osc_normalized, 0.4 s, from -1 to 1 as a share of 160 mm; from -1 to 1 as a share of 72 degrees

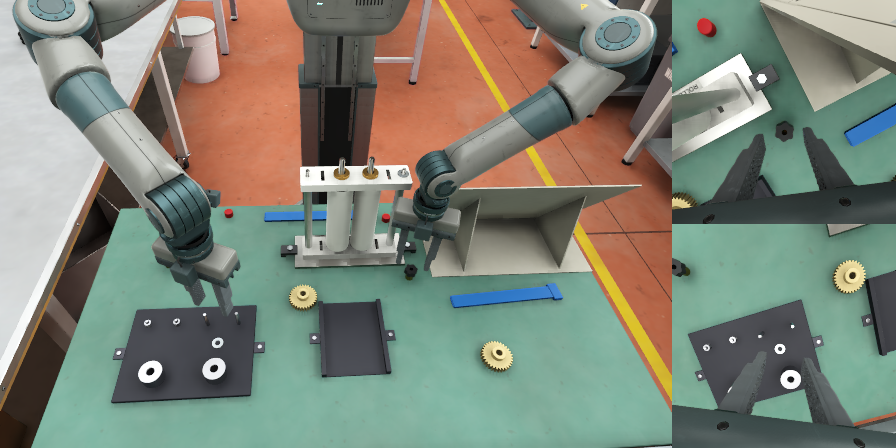R 674 -285 909, -2 1 -100, 42 91 0, 48. L 532 134 829, 0 -1 -100, 34 94 -1, 53. Base. Camera 1111 -111 1602, -67 7 -74, 7 100 4

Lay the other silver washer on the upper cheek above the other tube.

[0.030, -0.045, -0.357, -0.005, -0.005, 0.042, 0.24, 0.000, 0.000, 0.000, 0.000, 0.000, 0.000, 0.18, 0.000, 0.000, 0.000]
